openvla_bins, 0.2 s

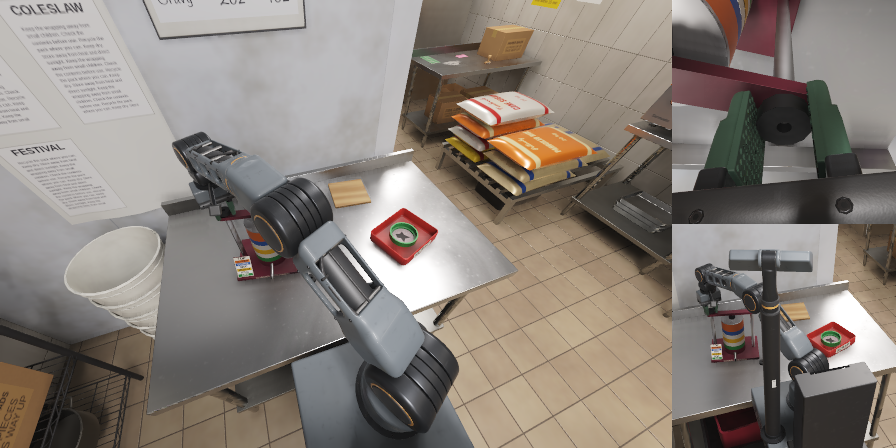R -315 -37 698, -1 67 75, -83 41 -37, 30. Base. Head -18 48. Camera 747, 0 -66 -75

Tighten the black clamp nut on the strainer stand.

128 128 128 128 158 161 1 128 128 128 128 128
